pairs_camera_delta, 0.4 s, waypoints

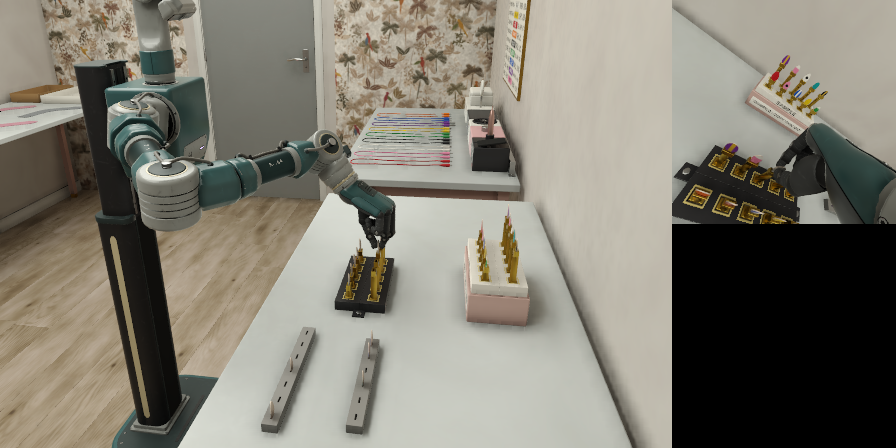R 87 38 1133, 8 93 36, 95 4 -31, 0, tips 15 40 124, 17 54 125, 7 43 71, -10 41 63, -21 39 57. Base. Camera 579, -2 -92 -39

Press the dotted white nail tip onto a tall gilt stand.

position x=+0 y=-2 z=-1 thumb thumb_x=+0 thumb_y=-2 thumb_z=+0 index index_x=+0 index_y=+1 index_z=+0 middle middle_x=+0 middle_y=+0 middle_z=+0 ring ring_x=+0 ring_y=-1 ring_z=+1 little little_x=+0 little_y=+0 little_z=+0 | base forward=+0 left=+0 turn_left=+0.0
